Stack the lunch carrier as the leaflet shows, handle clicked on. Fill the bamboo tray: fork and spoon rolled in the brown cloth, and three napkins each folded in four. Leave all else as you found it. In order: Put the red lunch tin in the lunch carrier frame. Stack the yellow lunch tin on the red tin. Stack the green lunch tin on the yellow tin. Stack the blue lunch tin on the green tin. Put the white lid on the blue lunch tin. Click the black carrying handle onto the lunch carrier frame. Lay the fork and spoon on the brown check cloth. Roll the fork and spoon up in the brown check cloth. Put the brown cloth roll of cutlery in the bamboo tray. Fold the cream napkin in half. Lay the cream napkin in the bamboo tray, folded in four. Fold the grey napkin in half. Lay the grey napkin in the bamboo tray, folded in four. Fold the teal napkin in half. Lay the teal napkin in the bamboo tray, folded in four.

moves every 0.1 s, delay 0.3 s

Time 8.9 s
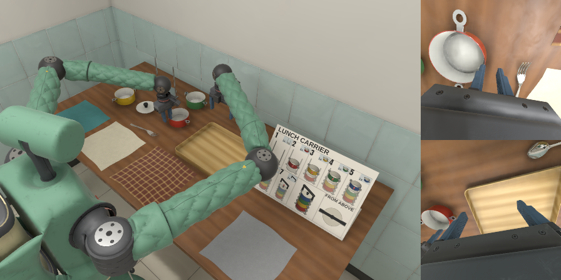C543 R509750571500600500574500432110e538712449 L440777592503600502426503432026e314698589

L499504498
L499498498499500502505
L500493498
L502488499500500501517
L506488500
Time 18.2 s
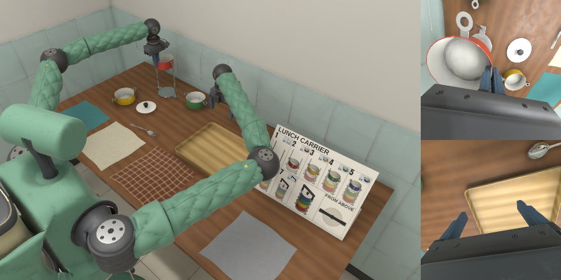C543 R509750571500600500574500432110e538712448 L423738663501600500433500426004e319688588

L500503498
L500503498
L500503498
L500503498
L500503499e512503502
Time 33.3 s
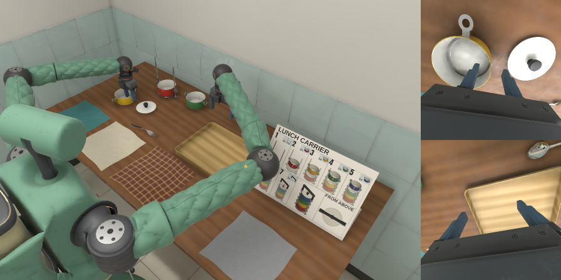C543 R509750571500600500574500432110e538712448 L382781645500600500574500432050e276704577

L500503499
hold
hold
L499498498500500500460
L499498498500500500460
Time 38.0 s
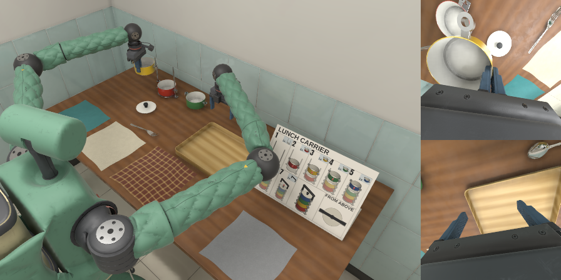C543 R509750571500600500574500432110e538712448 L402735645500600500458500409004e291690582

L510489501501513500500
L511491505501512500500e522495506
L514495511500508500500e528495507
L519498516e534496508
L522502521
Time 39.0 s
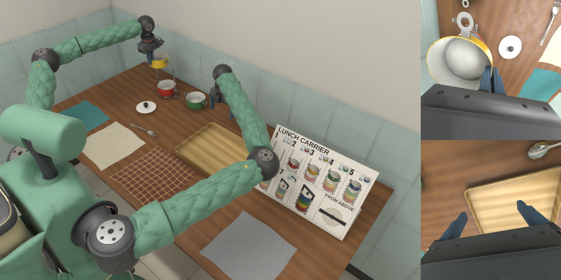C543 R509751571500600500574500432110e538712448 L419732659500600499432499426004e314686587

L503503502
hold
hold
L500497499
hold
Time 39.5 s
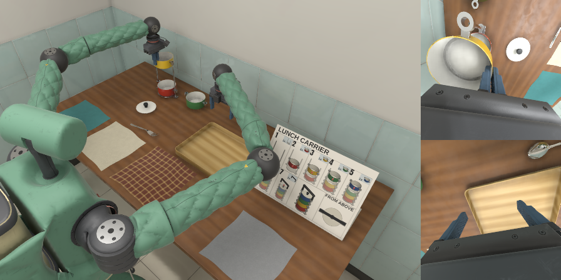C543 R509750571500600500574500432110e538712448 L422735662500600500433500426004e319687588

hold
L500498498
L500500498500500499500
L500502498
L500503499500499499500
L500503499
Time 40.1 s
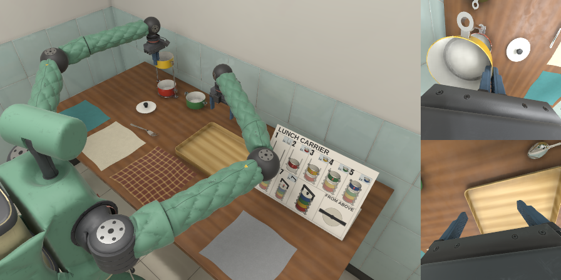C543 R509750571500600500574500432110e538712448 L423735663500600500433500426004e319687588

L500503498
L500503498
L500503498
L500503498
L500503498
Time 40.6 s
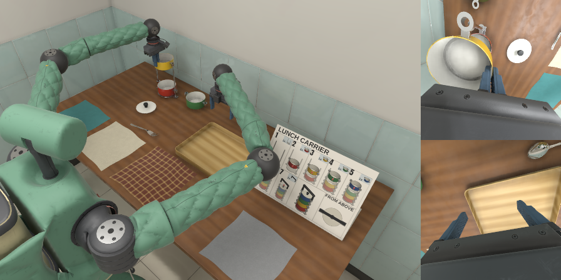C543 R509750571500600500574500432110e538712448 L423738663501600500433500426004e318688588

L500503499
L500503499
L500503498
L500503498
L499503498
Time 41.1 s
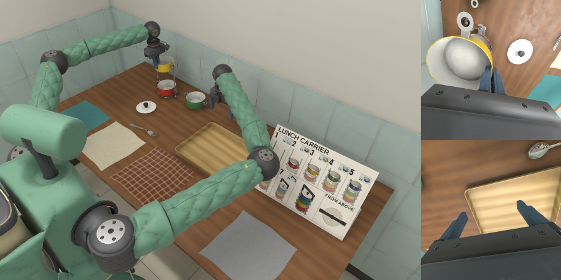C543 R509750571500600500574500432110e538712448 L423741663501600500433500426004e318690588

L499503498
L500503499
L500503499
L500503498
L500503498
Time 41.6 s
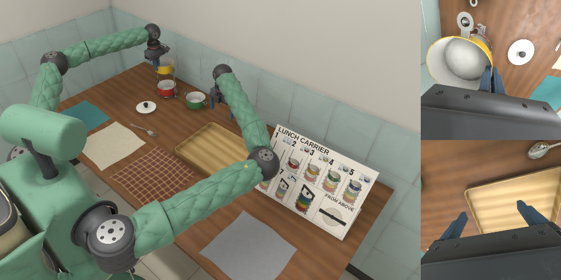C543 R509750571500600500574500432110e538712448 L422744662501600500433500426004e318691588

L500503499e514503503
L500503499e514503503
L500502498e512506503
L499503498e512505503
L499503499
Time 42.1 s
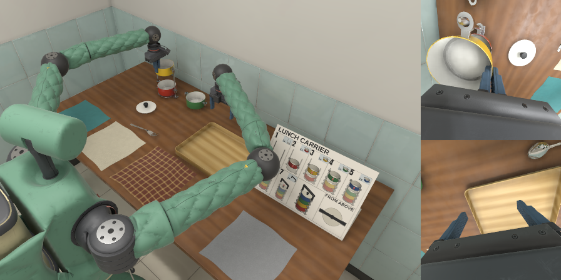C543 R509751571500600500574500432110e538712448 L423748663501600499433500426004e318692588

L500503499
L500503498
L500503498
L500503498
L500503499
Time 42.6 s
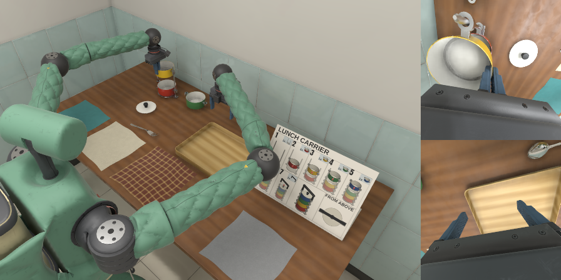C543 R509750571500600500574500432110e538712448 L422751663501600499433500426004e317693589

L500503499
L500503498
L500503498
L500503498
L500503498
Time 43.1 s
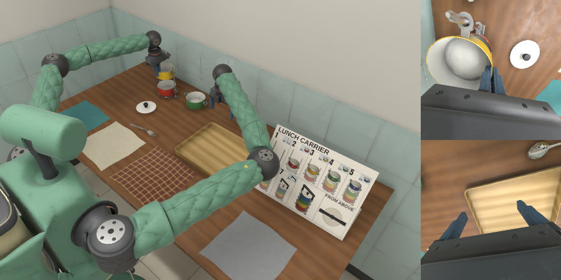C543 R509750571500600500574500432110e538712448 L423754663501600500433500426004e317694589

L500503499
L500503499
L500503498
L500503498
L500502499
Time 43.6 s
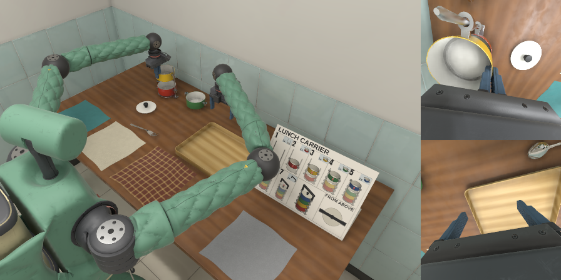C543 R509750571500600500574500432110e538712448 L423757663501600500433500426004e317696589

L500502499
L500503498
L500504498
L500503498
L500503498
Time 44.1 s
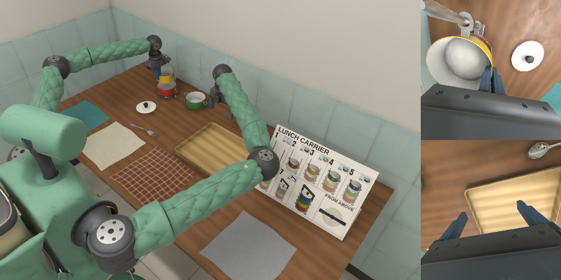C543 R509750571500600500574500432110e538712448 L423759663501600500433500426004e317697589

L500503499
L500503499e513502502
L500503498e512503502
L500502498
L500503499
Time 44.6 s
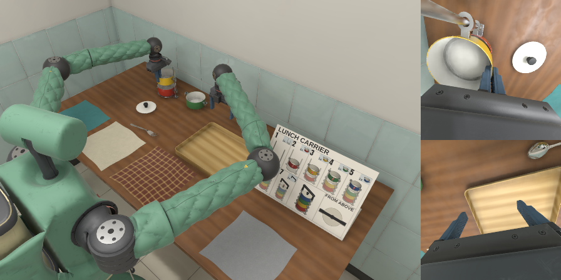C543 R509750571500600500574500432110e538712448 L423763663501600500433500426004e317698589

L500503499
L500503498
L500502498
L500502498
L500503499
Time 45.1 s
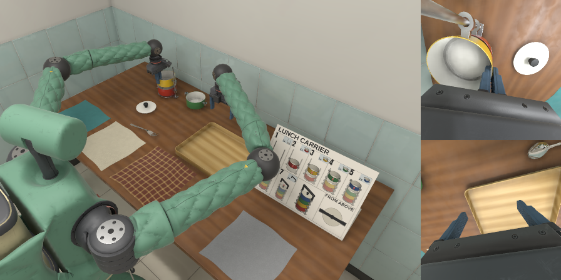C543 R509750571500600500574500432110e538712448 L423766663501600500433500426004e318699589

L500503499
L500503498
L500503498
L500503499
L500497498
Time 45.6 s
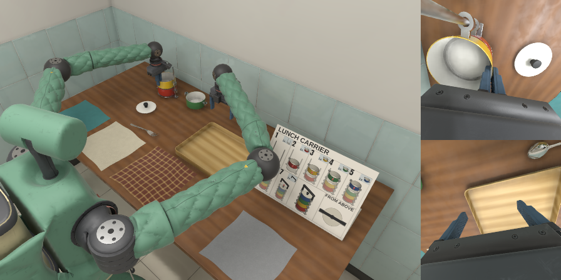C543 R509750571500600500574500432110e538712448 L423769663501600500433500426004e318700590

L500497498
hold
hold
hold
hold
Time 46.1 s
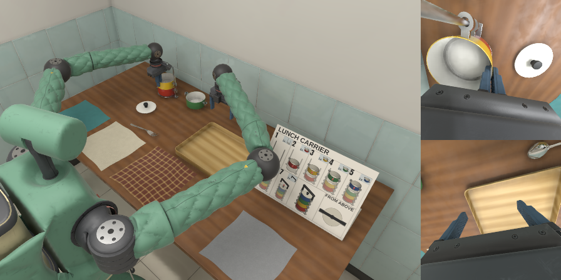C543 R509751571500600500574500432110e538712448 L423770662501600500433500426004e318701590

L500497499500500500540
L500498499500500500540
L500498499500501500538
hold
L500498498500500500500
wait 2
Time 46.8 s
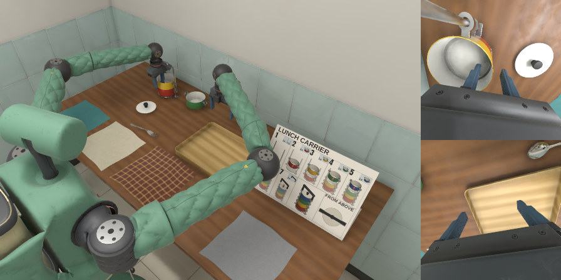C543 R509750571500600500574500432110e538712448 L423770663501600499433500426046e318701590

hold
L499492499
L499485499
L500478498
L499475497
L496474492
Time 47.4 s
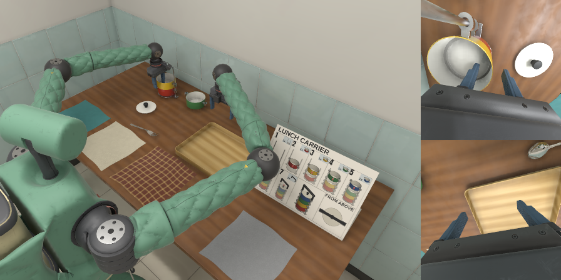C543 R509751571500600500574500432110e538712448 L423769663501600499433500426050e318701590

L492475486e498492499
L487482478
L485489472
L491496469
L502498470
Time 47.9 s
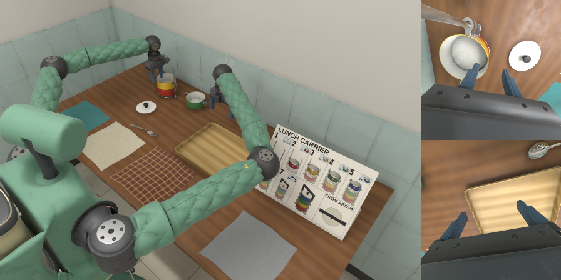C543 R509750571500600500574500432110e538712448 L420756659501600500433500426050e311695588

L514500471e510499502
L523501472
L526501473
L527503473
L528503473e527500505
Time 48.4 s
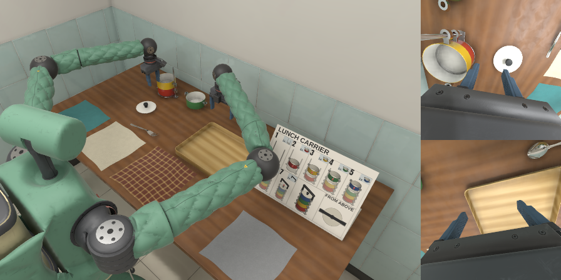C543 R509751571500600500574500432110e538712448 L421756643501600500433500426050e307695587

L528502474500501500500
L528501473
L527502474
L528504480e532500504
L529506488500500501500e537502504
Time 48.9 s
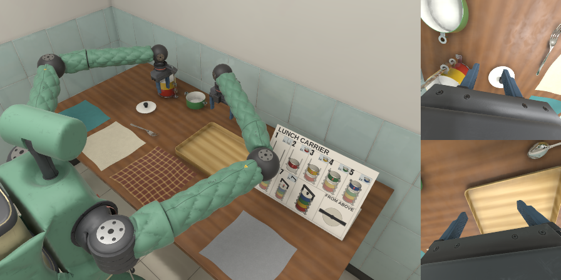C543 R509750571500600500574500432110e538712448 L436758629501600500432500427050e316694589

L530508499e540507504
L530512508e541510503
L530512514e543510502
L529512515e543511501
L525512513
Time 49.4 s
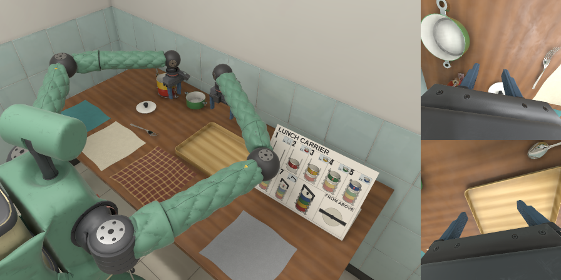C543 R509750571500600500574500432110e538712448 L450761623499600499432499427050e328694590

L518512510
L510511507
L506509505501500499500
hold
L500500499
